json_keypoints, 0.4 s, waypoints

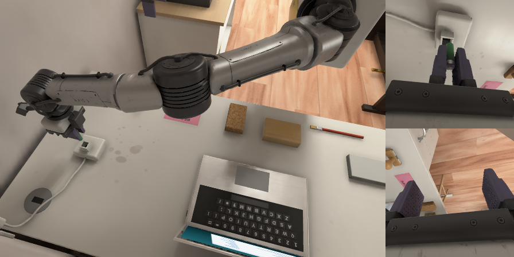R 546 51 251, 0 0 -100, 0 -100 0, 94. L 632 523 113, 0 -1 -100, 0 -100 1, 13. Base. Camera 220 797 691, 13 -54 -83, -96 -26 2
{"right": {"points": [545.9, 50.6, 370.9, 545.9, 107.5, 250.9, 545.9, -6.5, 251.0]}, "left": {"points": [631.6, 523.8, 233.0, 632.3, 506.6, 113.0, 632.2, 539.9, 112.9]}, "base": [0.0, 0.0, 0.000]}

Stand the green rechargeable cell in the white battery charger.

{"right": {"points": [545.2, 51.1, 370.7, 545.3, 108.1, 250.7, 545.3, -5.9, 250.7]}, "left": {"points": [632.0, 524.1, 232.9, 632.0, 514.0, 112.9, 631.9, 534.2, 112.9]}, "base": [-1.5, 0.1, 0.000]}
